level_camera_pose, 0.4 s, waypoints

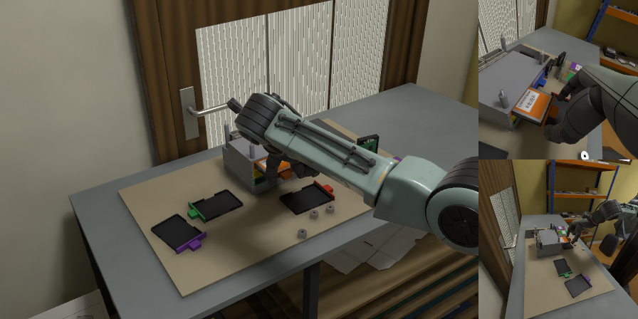R 75 556 819, -17 94 29, 86 0 51, 37, tips 19 18 148, 20 95 150, 8 52 90, -13 48 79. Base. Camera 654, -3 53 85, 100 6 0
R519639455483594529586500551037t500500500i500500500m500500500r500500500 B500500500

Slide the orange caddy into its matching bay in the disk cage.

R518639456483594529586500551032t500504500i500493500m501500500r500501500
